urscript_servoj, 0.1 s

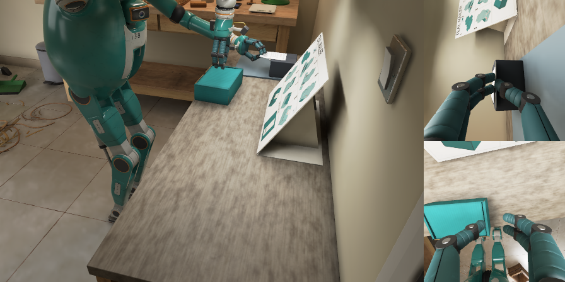R joints 122 50 -116 89 -58 64 -36, 509 -147 981, -1 1 -100, -11 -99 -1, 30, tips 0 -24 145, 12 23 147, -12 23 147. L joints 27 51 -30 89 3 6 49, 610 247 889, 86 -50 -9, -7 5 -100, 0, tips 0 7 144, 12 -5 146, -12 -5 146. Torso joints 475. Base. Camera 721 -1191 1383, -18 80 -57, 97 24 2
servoj([2.1287, 0.8762, -2.0288, 1.5457, -1.0123, 1.1234, -0.6218]) # right
rq_move(195) # right
set_thumb([0.000, -0.024, 0.145]) # right
set_index([0.012, 0.023, 0.147]) # right
set_middle([-0.012, 0.023, 0.147]) # right
servoj([0.4661, 0.8840, -0.5219, 1.5583, 0.0489, 0.1004, 0.8482]) # left
rq_move(255) # left
set_thumb([0.000, 0.007, 0.144]) # left
set_index([0.012, -0.005, 0.146]) # left
set_middle([-0.012, -0.005, 0.146]) # left
set_torso([0.475])
set_base([0.000, 0.000, 0.0000])

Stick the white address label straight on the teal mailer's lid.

set_thumb([0.000, -0.024, 0.146]) # right
servoj([0.4203, 0.8920, -0.4959, 1.6116, 0.0467, 0.0854, 0.8387]) # left
rq_move(254) # left
set_thumb([0.000, -0.013, 0.133]) # left
set_index([0.012, 0.013, 0.137]) # left
set_middle([-0.012, 0.009, 0.138]) # left
set_base([0.000, 0.000, -0.0002])
